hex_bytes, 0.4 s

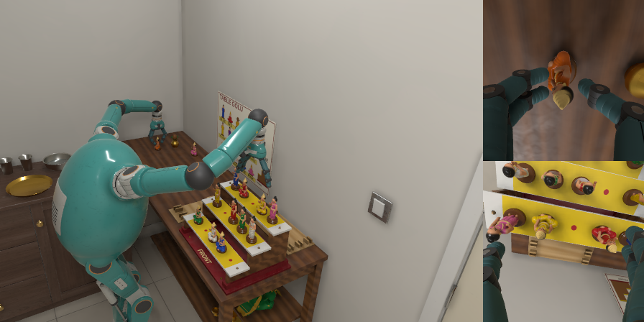R 86 702 1263, 0 100 1, -72 0 69, 126, tips 0 -75 145, 12 75 146, -12 74 146. L -477 1002 2196, 0 100 0, 88 0 48, 31, tips 0 25 146, 12 -24 147, -12 -24 146. Base. Camera 1907, 2 45 89, 100 -5 0

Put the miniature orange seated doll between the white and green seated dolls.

800800800800800800000800800800800800800800800800800800800800800800DF28007AD80080084F80180083F800800800800
